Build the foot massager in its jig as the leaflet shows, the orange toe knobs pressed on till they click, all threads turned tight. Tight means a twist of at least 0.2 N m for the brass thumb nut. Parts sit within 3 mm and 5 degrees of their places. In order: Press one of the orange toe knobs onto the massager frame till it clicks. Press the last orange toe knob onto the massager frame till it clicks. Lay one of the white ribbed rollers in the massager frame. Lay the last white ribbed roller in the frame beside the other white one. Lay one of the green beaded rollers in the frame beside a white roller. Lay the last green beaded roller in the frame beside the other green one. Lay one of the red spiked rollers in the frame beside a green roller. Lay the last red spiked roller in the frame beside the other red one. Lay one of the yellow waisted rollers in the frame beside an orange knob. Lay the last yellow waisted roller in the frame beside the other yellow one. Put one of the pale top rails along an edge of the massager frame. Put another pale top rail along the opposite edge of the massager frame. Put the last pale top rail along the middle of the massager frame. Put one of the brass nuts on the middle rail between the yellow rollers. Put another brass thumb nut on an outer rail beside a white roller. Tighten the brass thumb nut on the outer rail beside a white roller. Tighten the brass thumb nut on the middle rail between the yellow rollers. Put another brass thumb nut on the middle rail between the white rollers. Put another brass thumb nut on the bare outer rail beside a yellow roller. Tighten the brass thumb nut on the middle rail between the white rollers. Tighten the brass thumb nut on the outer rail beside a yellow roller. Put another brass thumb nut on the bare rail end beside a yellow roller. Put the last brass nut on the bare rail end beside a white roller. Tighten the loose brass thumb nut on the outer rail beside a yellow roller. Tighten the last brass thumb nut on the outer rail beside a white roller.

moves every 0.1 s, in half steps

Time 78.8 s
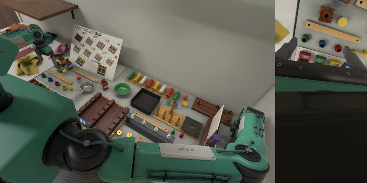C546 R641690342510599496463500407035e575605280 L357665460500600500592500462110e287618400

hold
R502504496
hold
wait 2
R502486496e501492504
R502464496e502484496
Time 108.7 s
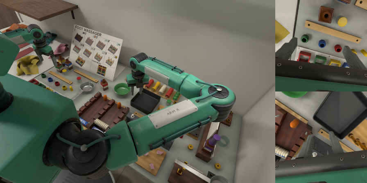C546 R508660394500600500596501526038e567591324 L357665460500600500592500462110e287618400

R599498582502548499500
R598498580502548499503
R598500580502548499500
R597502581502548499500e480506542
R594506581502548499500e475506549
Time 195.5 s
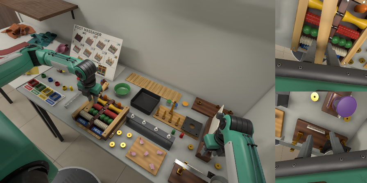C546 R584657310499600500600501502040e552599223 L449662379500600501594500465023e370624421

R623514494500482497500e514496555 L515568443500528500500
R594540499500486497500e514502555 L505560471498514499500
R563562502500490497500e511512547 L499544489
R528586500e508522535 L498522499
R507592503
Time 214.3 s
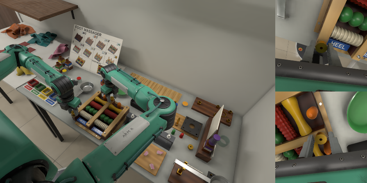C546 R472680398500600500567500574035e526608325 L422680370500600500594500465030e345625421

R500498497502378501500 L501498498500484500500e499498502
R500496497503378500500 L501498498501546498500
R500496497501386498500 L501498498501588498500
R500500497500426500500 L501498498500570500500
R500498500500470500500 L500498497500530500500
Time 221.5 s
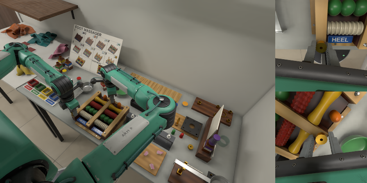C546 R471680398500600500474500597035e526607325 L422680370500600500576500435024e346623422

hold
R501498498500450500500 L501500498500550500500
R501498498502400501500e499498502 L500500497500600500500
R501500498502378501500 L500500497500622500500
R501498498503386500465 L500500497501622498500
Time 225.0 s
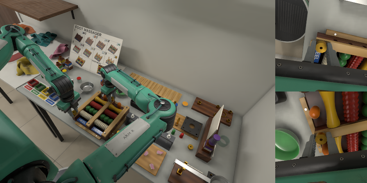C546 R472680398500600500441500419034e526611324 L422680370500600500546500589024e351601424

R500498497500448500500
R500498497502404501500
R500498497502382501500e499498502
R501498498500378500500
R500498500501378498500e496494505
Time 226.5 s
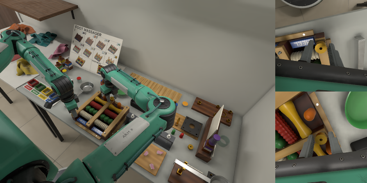C546 R472681398500600500568500574035e526609325 L422681370500600500431500572035e349607424

R500496497502376501500 L500496497500376500500
R500496497502378501500e499498502 L500498497500378500500
R500500497501378498500 L500500497500378500500
R501498498501376498500e497500503 L501498498500378500500
R500498497502376501500 L501498498500376500500e500518497
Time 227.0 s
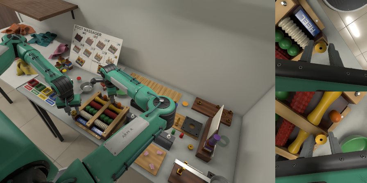C546 R472680398500600500463500593035e526608325 L422680370501600500405501469035e348612424

R500498497502376501500 L500498497499376502500
R500498497502378501465e499498502 L500498497500376500500
R500500497500384500500 L500500497500378500500e497518497
R500498500501402498500 L501498498500376500500
R501498498500482500500 L500498497500378500500
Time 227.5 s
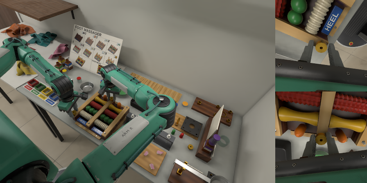C546 R472680398500600500401500514025e526607325 L422680370500600500487500401035e347617423

R501498498500562500500 L500500497500386500500
R501498498500566500500 L500500497500426500500
L501498498500472500500
hold
hold
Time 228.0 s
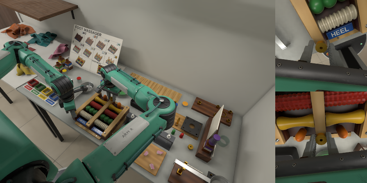C546 R472680398500600500410500544025e526608325 L422680370500600500541500409035e346621423

R501498498500550500500e499498502 L500500497500452500500e497504500
R501498498500600500500 L500500497500402500500
R501498498500622500500 L500498497500380500500
R501498498500622500500e499502502 L501498498500378500465e494518498
R501498498498624499500 L500498497500380500500
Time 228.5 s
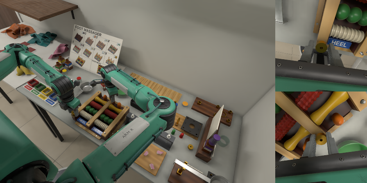C546 R471681398500600500468500595025e526609325 L422681370500600500594500465034e346624422

R501498498498624499500 L501498498500402500500
R503498497498626499500e499500502 L500498497500484500500
R501498496498624499500 L500498497500570500500e499486504
R501498496497622500500 L500498497500614500500
R501498496497624500500 L500498497500624500500
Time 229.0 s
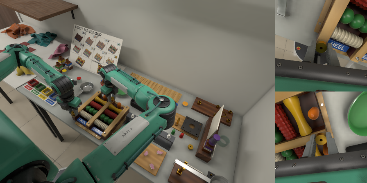C546 R471681398500600501571499570025e526608325 L422681370500600500591500459025e346624422

R501498496499624502500 L500498497501624498500e505474504
R501498496499622502500 L500498497501622498500
R501498496499622502500e500506500 L500498497500622500500
R501498496499624502500 L500498497502624501500
R499498494499622502500 L500500497503622500500
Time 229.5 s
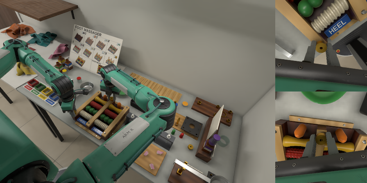C546 R472681398501600500594500466025e526610325 L422681370500600500502500400024e347618423

R498498496499622502500e499504502 L500500497501622498500e507474501
R498498496499624502500 L500500497503624500500
R498498496499624502500 L500498497503622500500
R498498496499624502500e499502502 L500498497500624500500
R500498497500620500500 L500500497500624500500
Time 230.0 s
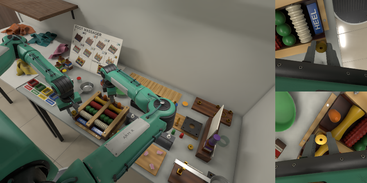C546 R471681398500600500512500401027e526610324 L422681370500600500411500454024e348612424

R500498497500578500500 L500500497501624498500e504480501
R500496497500532500500 L500500497501624498500
L500500497501624498500
L500500497500622500500
L500498497500624500500
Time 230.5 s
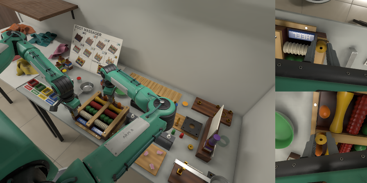C546 R471681398500600500477500403025e526610324 L422681370500600500414500550024e349608424

L500498497501624498500e508478499
L498498496501622498500
L498498496500616500500
L500498497502576501500
hold
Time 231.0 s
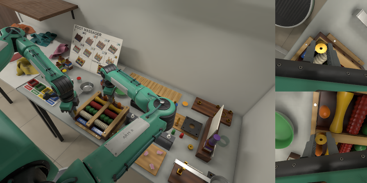C546 R471681398500600500477500403025e526610324 L422681370500600500504500600026e351603424

L500498497
hold
L500498497500502500500
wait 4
R500496497500544500500 L500498497500546500500
R500496497500580500500 L500500497500584500500e502486501
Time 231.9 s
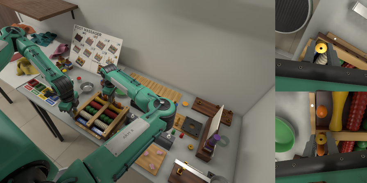C546 R471681398500600500459500409026e526611324 L422681370500600500527500596027e351603424

R500496497500562500500 L500500497500564500500
R501496496500528500500 L500498497500526500500
hold
hold
R500496497500502500510 L500498497500498500511
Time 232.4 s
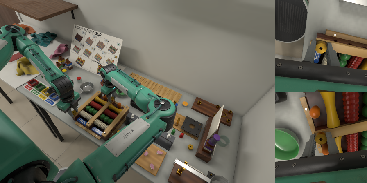C546 R471680398500600500442500418027e526611324 L422681370500600500546500589025e351601424

hold
R500496497 L500496497
R500492497 L500492497
R500478497 L501478498
R500460497 L504464495500494500500
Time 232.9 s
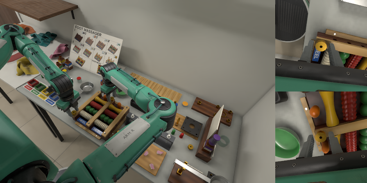C546 R471677398500600500441500419036e526610324 L422678370500600500545500589036e351600424

R501432496500498500500 L517450485500472500500
R506412492500494500500 L533446475500446500500
R533416472498476499500e526452475 L549456465500420500500e568476496
R560438448497454500500e546462450 L558474457500404500500
R587458427497436500500e563480425 L566484453500394500500
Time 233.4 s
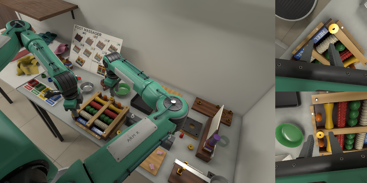C546 R480659391500600499462499408036e532600318 L433668363500600500483500599036e363594423

R600476414497424500500e569494409 L567490452500390500500
R606492411496420499500e566498399 L567494452500388500500
R606496411496418499503e560498394 L567496452500382500503
R608496415494418501500 L569496450500382500500
R608498417494418501500 L567498452500384500500
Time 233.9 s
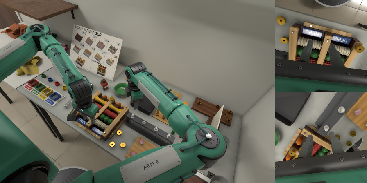C546 R508657368502600496534496406039e549599291 L451667350500600500406500535039e388595418

R610500422494418501500 L566500453500384500500e580504467
R612500426494418501500 L566502453501386498500e573500467
R615498431493416502500e520502408 L563504453501388498500e571506463
R618498433493416502500e513502418 L562508455498390499500e568516460
R619496439495418503500e509500422 L560514458498392499500e563516461
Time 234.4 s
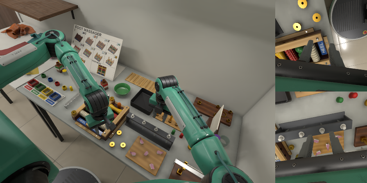C546 R536657351503600494585494448039e556600264 L468668339500600500416500446039e408596408

R618498443493418502500e506502435 L554524462501400498500e558520460
R622498447493416502500e503502446 L545544467501418498500e549530465
R623500450492418504500e501504457 L532562477500442497500e535540472
R617508451493422505500e500508464 L514560489498470499500
R606518455495428503500e500510474 L503542497498490499500
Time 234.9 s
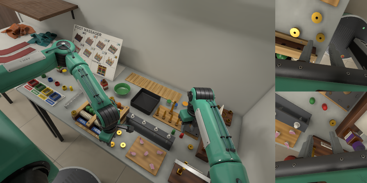C546 R571659336504599491597498525039e557601250 L478681332500600500464500407039e420603400

R583540464496442502500e500514487 L497522500
R556562476496460502500e498518499
R529580490497480500500 L497498500
R507588498
R497574500
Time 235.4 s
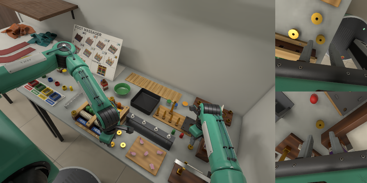C546 R582678331505599489588501548039e557606248 L478683332500600500464500407039e419605400

R496550499501500498500
R497520500
R496504499
hold
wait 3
R496498502 L497498500
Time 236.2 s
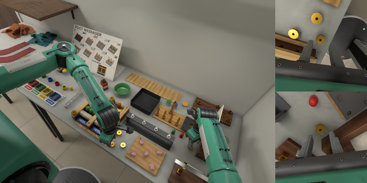C546 R582683331506599489588500548039e557609248 L478683332500600500464500407039e419605400

R495498503 L496498502
hold
hold
hold
R498504499 L498508499
R497516497 L498518499
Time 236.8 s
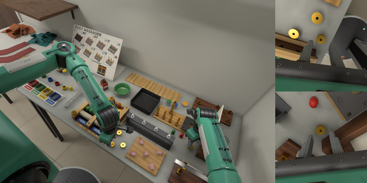C546 R581683332506599489588500548039e557609249 L478684333500600500464500407039e419606400

R496530499 L497532500
R497540500 L499542502
R498534499 L498538499
R498522499 L498524499
R496512499 L497512500
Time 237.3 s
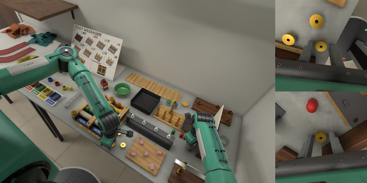C546 R581691332506599489588500548039e556612250 L478692333500600500464500407039e420611399

R496504499500500500461 L497506500500500500461
hold
hold
hold
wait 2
R498480499 L498482499
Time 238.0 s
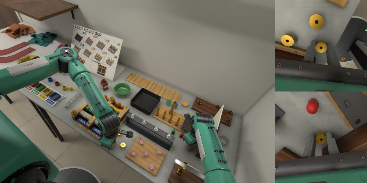C546 R581693331505599489588500548026e556612250 L478693333500600500464500407026e420612399

R498458499e501484498 L498460499
R497422500e503466497 L496428499
R496394499e503476503 L494410501500496500500e494446508
R496374499500498500500e502464491 L488414506500480500500
R487376497500492500500e499458492 L479434514500460500500
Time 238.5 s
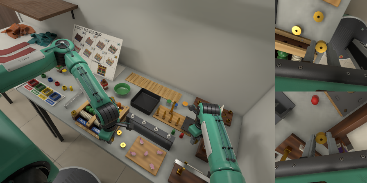C546 R581672331506599490588500548026e557605247 L478676333500600500470500405026e418601401

R455400495500466503500e498464483 L463462524500432500500
R417430492499438507500 L452478533500408500500
R385460492501412511500 L447486537500394500500
R368482501503396513500 L444490537500388500500e447492534
R367498524504388511500 L443494539500386500500e441492535
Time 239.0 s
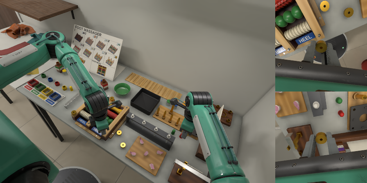C546 R559656330505600494544503590026e556600241 L466670341500600500549500413026e406597410

R372500551505384509500e504500549 L443496539500384500500e438492535
R380502572505384507500e504498575 L442498540500382500500e438500532
R387500583506388505500e502496589 L442498540500382500500e434500531
R391500590506390505500e497502603 L442500540499382502500e429502530
R398498595507392503500e491500606 L447496537500390500500e433498526
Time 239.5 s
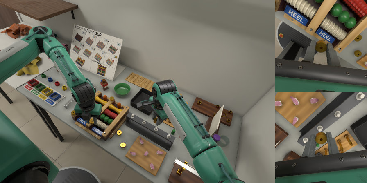C546 R529656349501600501445500584026e556600260 L451670352500600500600500501026e389597418

R401498597510394500500 L457498527500414500500e446500518
R402500596511394499500 L471498517500444500500
R402506596510396498500 L485498509500470500500
R410516589511404496500
R419532581511412496500e464520592
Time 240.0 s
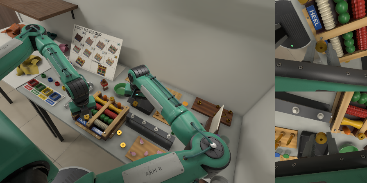C546 R504658374498600508400498504026e550602289 L445670357500600500589500546026e381597420

R434548565508428496500
R460550540505456497500
R482544516504480498500
R496522502
R500506497
